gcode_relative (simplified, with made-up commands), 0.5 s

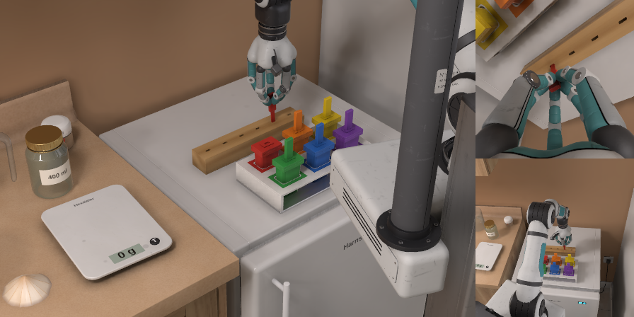R 630 164 106, 0 0 -100, 92 40 0, 9, tips 0 -10 147, 15 -5 147, 8 11 147, -8 11 147, -16 -5 147. Base. Camera -811 638 1001, 79 -22 -57, -27 -96 -1

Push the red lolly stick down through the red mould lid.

G91 G1 X-0.1 Y0.3 Z15.2 A0.0 B0.0 C0.0 S0.0
M100 (thumb) 0.0 11.9 -7.8
M100 (index) -15.2 4.5 -11.3
M100 (middle) -9.1 -12.9 -11.7
M100 (ring) 9.0 -13.4 -11.7
M100 (little) 15.9 4.2 -11.5
